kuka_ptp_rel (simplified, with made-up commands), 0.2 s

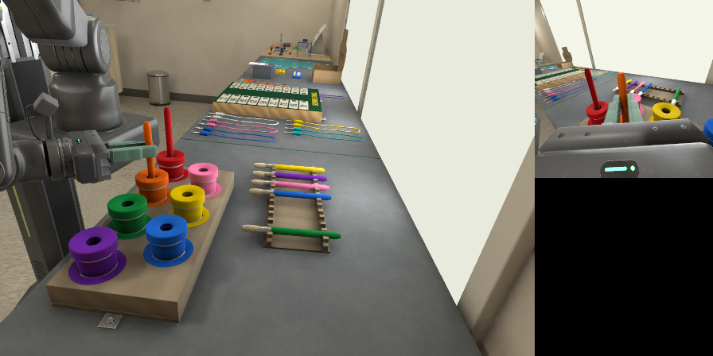R joints 63 61 101 65 94 -163, 337 -162 140, 62 78 -7, 78 -63 0, 12. Torso joints 458. Camera 693 -635 382, -23 86 -46, 95 30 7

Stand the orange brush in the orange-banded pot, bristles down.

PTP_REL {A1 -0.02, A2 0.22, A3 -0.06, A4 0.01, A5 -0.07, A6 -0.13}
GRIP(11.0)
